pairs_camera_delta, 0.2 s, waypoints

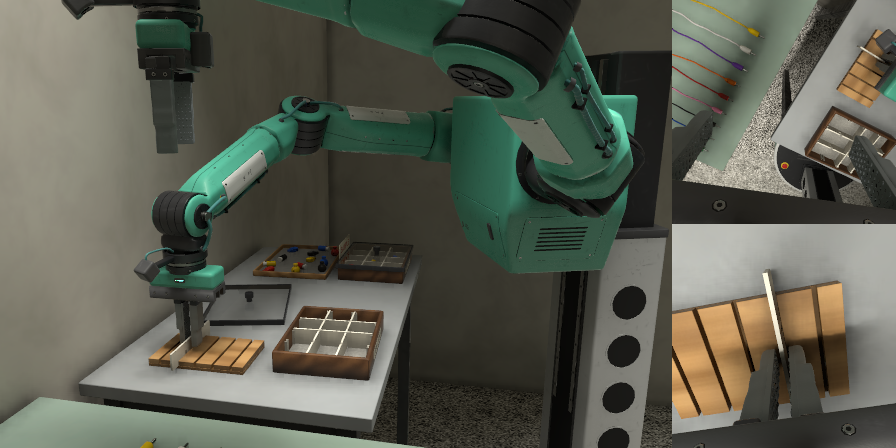R -239 187 926, 0 97 23, -98 -4 21, 9. L -181 -98 636, 1 97 22, -10 -22 97, 110. Camera 419, -1 -97 -22

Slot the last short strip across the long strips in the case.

R: position x=+0 y=+0 z=+0 rotation rx=-0.1 ry=-0.2 rz=-0.4 grip=-9 | L: position x=+0 y=+1 z=-1 rotation rx=+0.0 ry=-0.7 rz=-0.2
